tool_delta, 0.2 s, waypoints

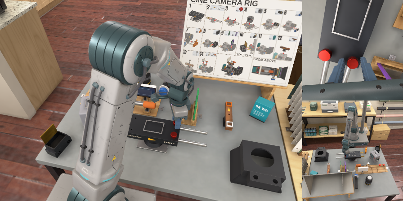R 86 682 558, 0 100 0, -15 0 99, 34. Base. Camera 795, -2 71 71, 100 2 0

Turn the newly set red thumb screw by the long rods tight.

R500500500500500448500 B500500500
